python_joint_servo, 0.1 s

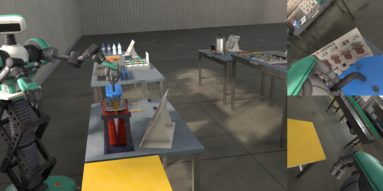R joints 41 39 -9 98 31 -96 23, 556 -366 400, 0 0 -100, 97 -25 0, 31, tips 15 24 124, 24 70 125, 6 70 125, -10 40 66, -21 39 60. L joints 77 13 -54 59 25 -93 60, 667 141 396, -2 2 -100, -86 -52 0, 6, tips 15 -35 124, 20 -56 126, 5 -56 125, -12 -57 121, -28 -52 109. Torso joints 357. Base. Camera 1612 -1301 799, -44 85 -28, 89 44 -5
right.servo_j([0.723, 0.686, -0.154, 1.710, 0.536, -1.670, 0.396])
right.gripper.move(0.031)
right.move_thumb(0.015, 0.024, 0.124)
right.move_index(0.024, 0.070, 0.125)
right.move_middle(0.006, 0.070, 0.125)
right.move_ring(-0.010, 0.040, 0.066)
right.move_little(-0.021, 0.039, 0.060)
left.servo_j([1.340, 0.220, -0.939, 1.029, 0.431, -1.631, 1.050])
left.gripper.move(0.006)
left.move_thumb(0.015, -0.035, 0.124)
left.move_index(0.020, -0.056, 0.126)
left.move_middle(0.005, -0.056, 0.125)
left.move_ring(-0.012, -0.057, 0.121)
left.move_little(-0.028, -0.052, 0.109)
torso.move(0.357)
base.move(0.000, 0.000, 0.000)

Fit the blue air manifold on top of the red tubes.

right.servo_j([0.721, 0.687, -0.152, 1.712, 0.537, -1.671, 0.396])
right.move_thumb(0.015, 0.024, 0.125)
right.move_index(0.024, 0.069, 0.125)
right.move_middle(0.006, 0.069, 0.125)
left.servo_j([1.332, 0.223, -0.940, 1.038, 0.429, -1.631, 1.055])
left.gripper.move(0.000)
left.move_thumb(0.016, -0.052, 0.118)
left.move_index(0.020, -0.045, 0.121)
left.move_middle(0.005, -0.050, 0.122)
left.move_ring(-0.012, -0.056, 0.120)
